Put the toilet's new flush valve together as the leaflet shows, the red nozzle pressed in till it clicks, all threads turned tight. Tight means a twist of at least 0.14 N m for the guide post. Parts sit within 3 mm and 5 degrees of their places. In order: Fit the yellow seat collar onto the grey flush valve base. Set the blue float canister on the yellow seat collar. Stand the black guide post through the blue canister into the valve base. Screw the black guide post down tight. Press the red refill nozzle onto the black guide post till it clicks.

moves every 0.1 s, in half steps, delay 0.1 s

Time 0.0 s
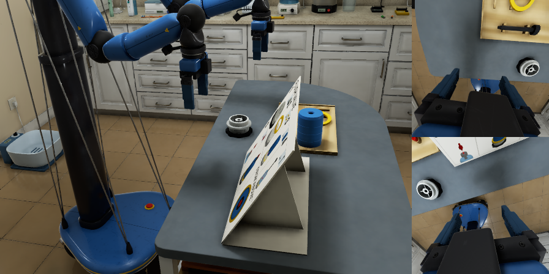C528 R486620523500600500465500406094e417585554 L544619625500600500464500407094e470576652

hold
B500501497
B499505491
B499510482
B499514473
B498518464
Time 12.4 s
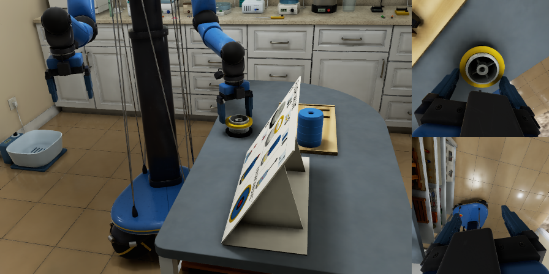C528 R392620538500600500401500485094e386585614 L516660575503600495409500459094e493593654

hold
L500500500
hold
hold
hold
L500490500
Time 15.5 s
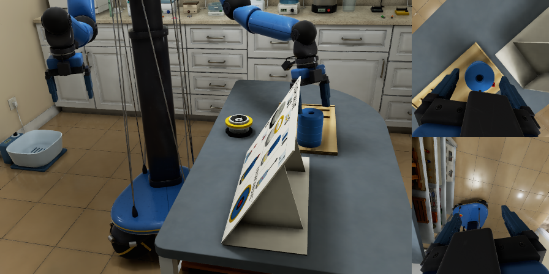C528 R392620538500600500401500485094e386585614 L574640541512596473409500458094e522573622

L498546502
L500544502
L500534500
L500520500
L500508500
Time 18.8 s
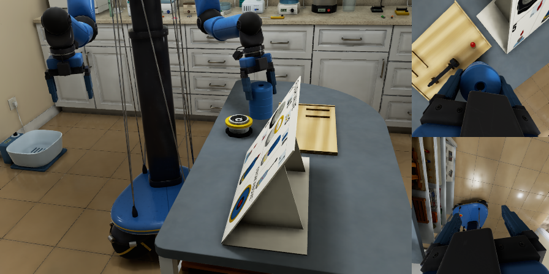C528 R392620538500600500401500485094e386585614 L534634561514595474410502457079e498591648

L425514534
L454510520
L477506508
hold
hold
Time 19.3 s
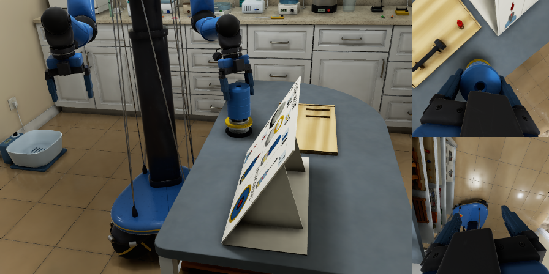C528 R392620539500600500401500485094e386585614 L519637568513596474409500458079e492593659

hold
hold
hold
hold
L500502502
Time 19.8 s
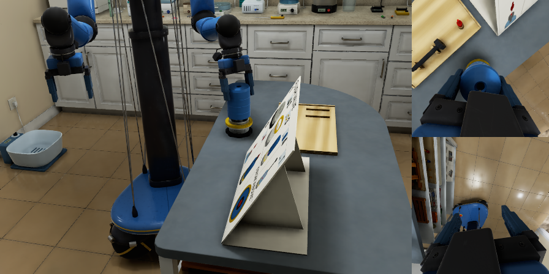C528 R392620539500600500401500485094e386585614 L520637568513596474409500458079e492593659

L500504502
L500510504
L500514504502500502500
L498518504
L500520502
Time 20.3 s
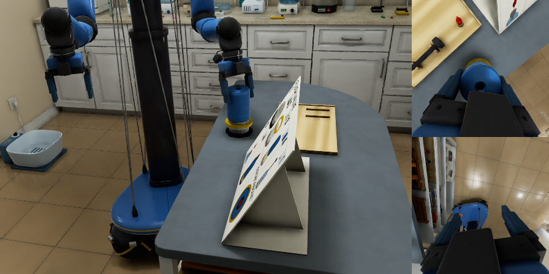C528 R392620538500600500401500485094e386585614 L519640568512596474409500458079e492593660

L500516500
L500510500
hold
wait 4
L500504502500500500515
hold
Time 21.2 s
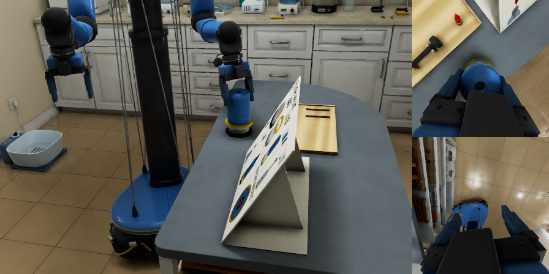C528 R392620539500600500401500485094e386585614 L519642568512596474409500458079e492593660

hold
hold
L500498500
hold
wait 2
L500490500
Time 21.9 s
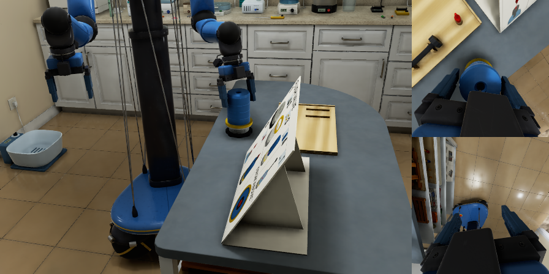C528 R392620538500600500401500485094e386585614 L519643568512596474409500458094e491593660

L500480500
L500462500
L500448500
L504446498500492502500
L510452497500482504466
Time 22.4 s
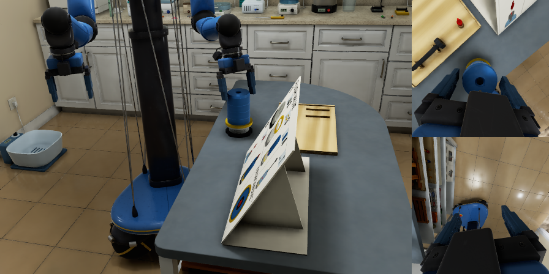C528 R392620538500600500401500485094e386585614 L519635568512596474409500458094e492593659

L521468494497464510500
L529484492497448514500
L535496491497438514500
L537504491497434514500
L539512493499434514500
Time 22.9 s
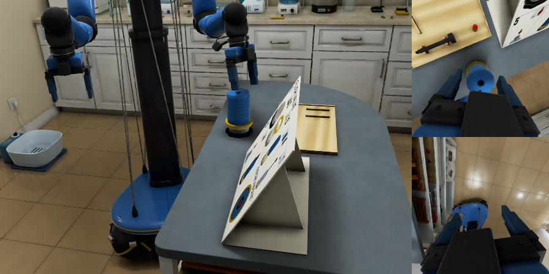C528 R392620538500600500401500485094e386585614 L526628566512596476432491427074e494592654

L540518497499434514500
L542524500499432514500
L542530502501432512500
L542532504501432512500
L542534505501434512500
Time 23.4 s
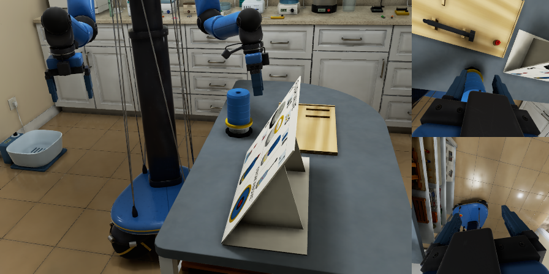C528 R392620539500600500401500485094e386585614 L537634566512598484491485402060e499591647

L542534507501434510500
L540532507503432510500
L538530507503432510500
L538530505501432510500
L538530505501432510500
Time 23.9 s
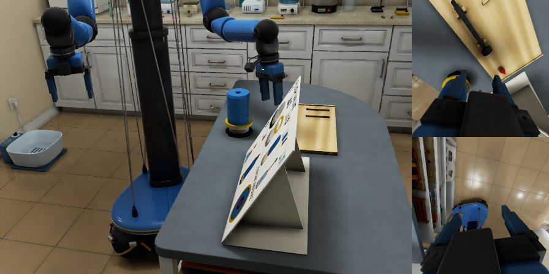C528 R392620539500600500401500485094e386585614 L548643567509599493554489416060e504588641

L540530505503434510500
L538532505503436508500
L534530505503440508500
L524522504503454506500
L514512503502472502500
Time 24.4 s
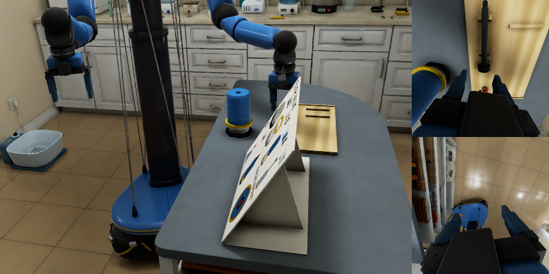C528 R392620538500600500401500485094e386585614 L558652569501600499593498463060e513584635

L506506502500488500500
L502500502500496500500
hold
hold
L500500500
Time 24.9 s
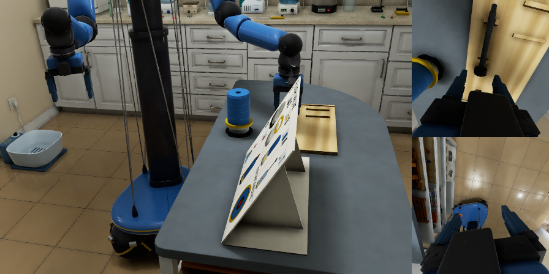C528 R392620539500600500401500485094e386585614 L560654569500600500597500476060e515582633

hold
hold
L500506500
L500514498
L500524498
L500534498
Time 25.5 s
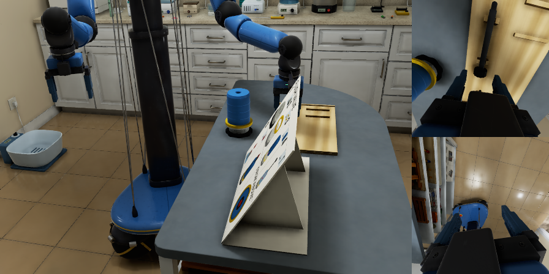C528 R392620539500600500401500485094e386585614 L560656569500600500597500476060e515582633

L500538500
L500536500
L500526500
L500516500
L500506500
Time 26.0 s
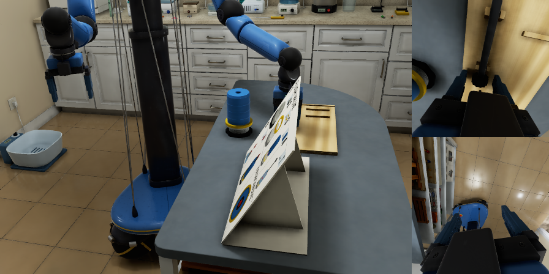C528 R392620538500600500401500485094e386585614 L560665569500600500597500476060e517580630

hold
hold
L500500500500502500460
L500500500500502500460
L500500500500500500460
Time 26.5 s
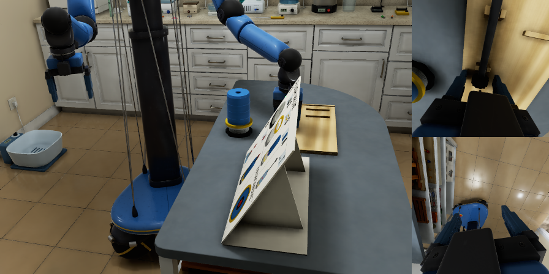C528 R392620539500600500401500485094e386585614 L560666569500600500597500475060e517580630

L500500500500500500460
L500498500500500500460
L500498502500500500490
L500500502500500500490
L500500500500500500490
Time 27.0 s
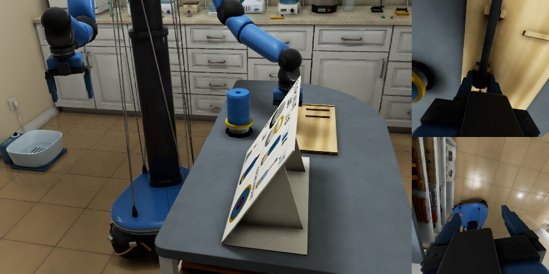C528 R392620538500600500401500485094e386585614 L560666569500600500597500475034e517580630

hold
hold
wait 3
L500492502
L500484500
L500474500
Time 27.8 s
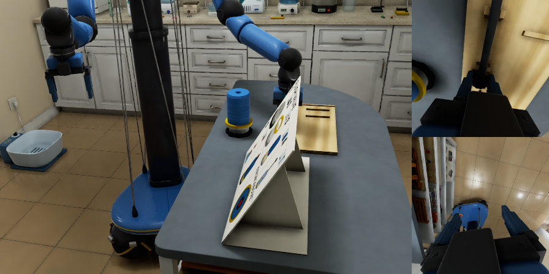C528 R392620538500600500401500485094e386585614 L560665569500600500597500475034e517580630

L498464500498500502500
L490454499490500505500
L480442496481502510500
L464428493466506517500
L449414492454510524500
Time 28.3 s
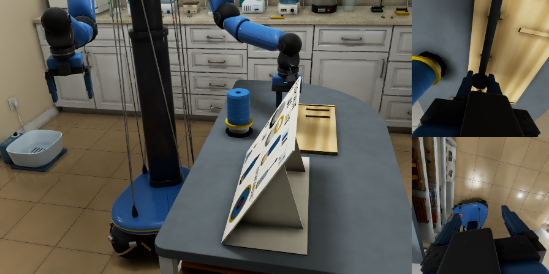C528 R392620538500600500401500485094e386585614 L557652567495599489597502474034e513584636

L438404495446514528500
L434398496443516529500
L434392496441516529500
L436388495442514527500
L438386497442512527500
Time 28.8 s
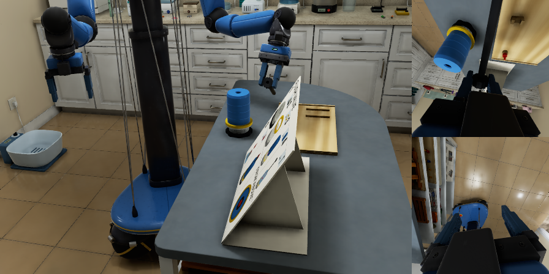C528 R392620539500600500401500485094e386585614 L541625566468577445591508459034e504591653

L440384499441510529500
L440392503441512529500
L439408505442514527500
L442434503444512527500
L450458500448510528500
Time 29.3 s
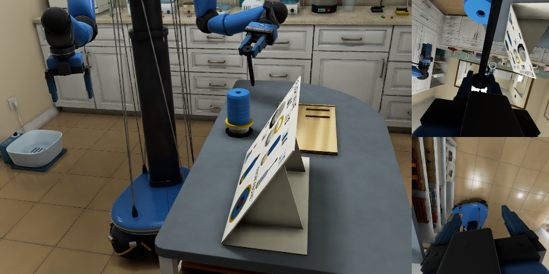C528 R392620539500600500401500485094e386585614 L524597567447529420584503446034e496594664

L464480499460506523500
L480494500475502514500
L490498501487500507500
hold
hold
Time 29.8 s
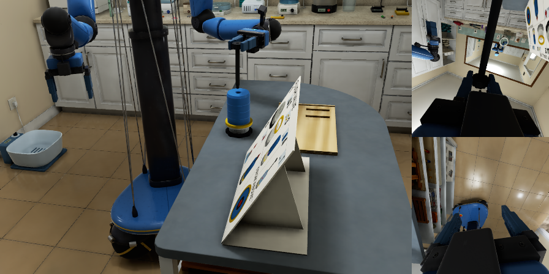C528 R392620538500600500401500485094e386585614 L517593567442500418582500442034e491594668

hold
hold
L502502500
L502506500
L502514500
L502524500
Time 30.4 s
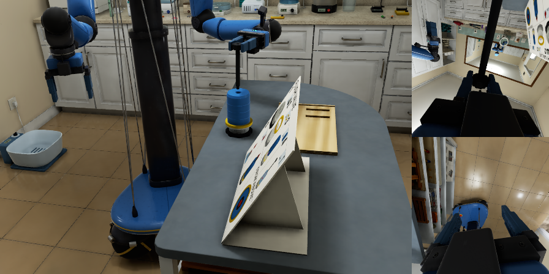C528 R392620538500600500401500485094e386585614 L517594567442500418582500442034e491594668

L502536500
L500548500
L500562500
L500572500
L500574502
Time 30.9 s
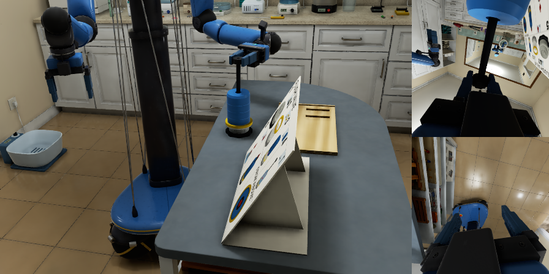C528 R392620539500600500401500485094e386585614 L518607567442499418582500442034e492594667

L500570502
L500556500
L500538500
L500522500
L500512500
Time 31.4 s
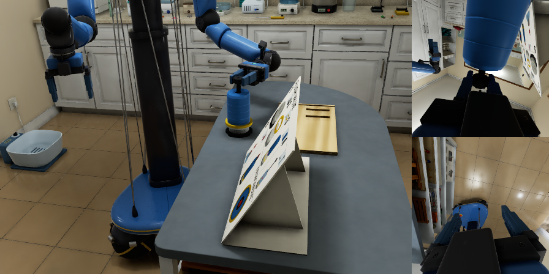C528 R392620538500600500401500485094e386585614 L518623567442500418582500442034e495594664

hold
hold
hold
hold
hold
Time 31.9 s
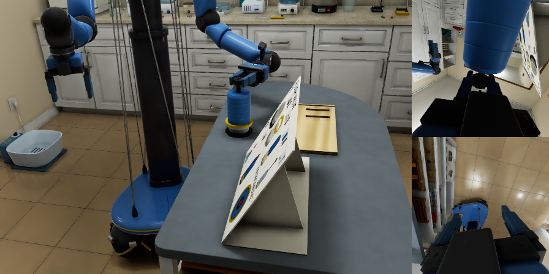C528 R392620539500600500401500485094e386585614 L517623567442500418582500442034e496593664

hold
L500506500500500500522
hold
L502504500502500500500
hold
hold
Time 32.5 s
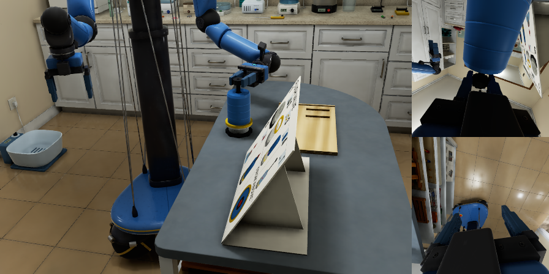C528 R392620539500600500401500485094e386585614 L517623567442499419581499442034e496593663

hold
hold
hold
hold
hold
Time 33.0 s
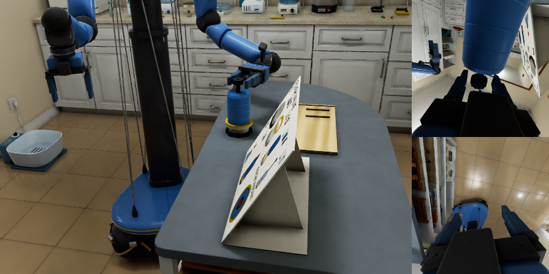C528 R392620538500600500401500485094e386585614 L518624567442500418582500442056e496594663

L500502500511496493500
L500502498525490486500
L498504500542482475500
L500506502557474469500
L502506502565470467500
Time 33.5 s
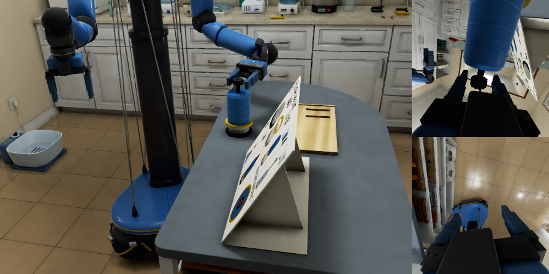C528 R392620538500600500401500485094e386585614 L518624566449521417586501448056e490594669

L504506502569470468500
L508508503573470472500
L510510505578468476500
L509508507584466479500
L509506509586466483500
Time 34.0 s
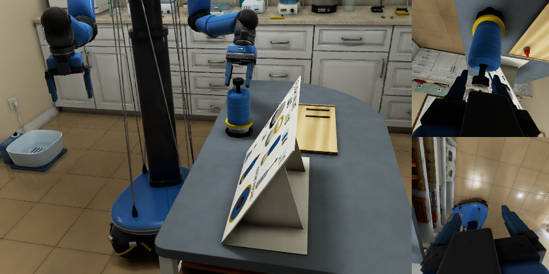C528 R392619539500600500401500485094e386585614 L518626567484581443597502475056e489594669

L505504508579468489500
L501500508559476495500
L499498508536486497500
L499500506518494500500
hold
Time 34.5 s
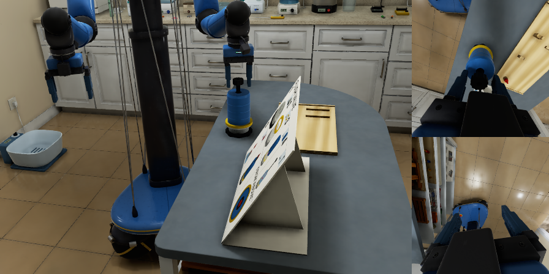C528 R392620538500600500401500485094e386585614 L519627569500600497600500501056e497590645

hold
hold
hold
hold
hold
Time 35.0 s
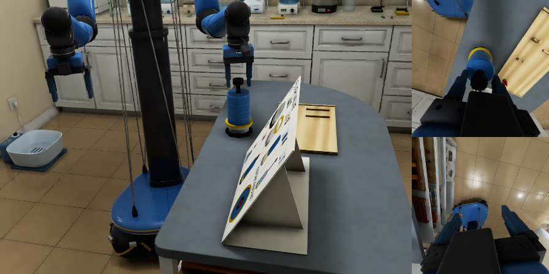C528 R392620539500600500401500485094e386585614 L519627569500600500600500501056e497590643

L500498500
L498498500500500500466
hold
hold
hold
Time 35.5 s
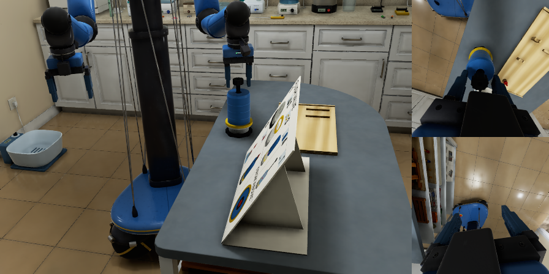C528 R392620539500600500401500485094e386585614 L519627569500600500600500501056e497590643

hold
hold
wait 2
L500500500
L500506500
L500510500500508500500
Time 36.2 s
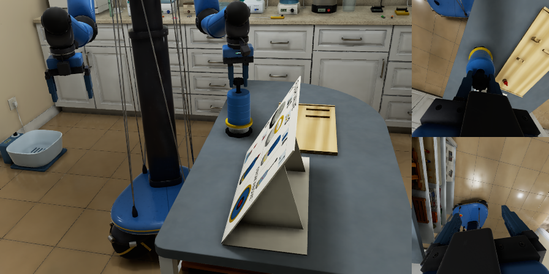C528 R392620539500600500401500485094e386585614 L519627569500600500600500501035e497590643

L502512500500548500500
L502512500500592502500
L502512500500612502500
L502512500500618500500
L502512500500618500500
